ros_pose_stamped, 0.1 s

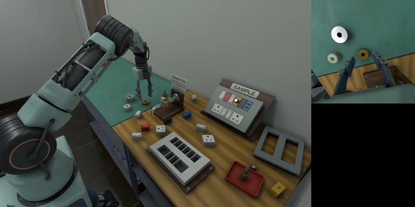R 563 327 60, 1 -1 -100, 100 1 1, 63. Base. Camera 130 -399 560, 48 68 -55, 80 -60 -4
pose: {position: {x: 0.5628, y: 0.3269, z: 0.0604}, orientation: {x: 0.702, y: 0.712, z: 0.002, w: 0.006}}
gripper: {position: 0.0631}
base: {forward: 0.0000, left: 0.0000, turn_left: 0.000}

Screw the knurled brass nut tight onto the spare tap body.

pose: {position: {x: 0.5628, y: 0.3269, z: 0.0534}, orientation: {x: 0.670, y: 0.742, z: 0.002, w: 0.006}}
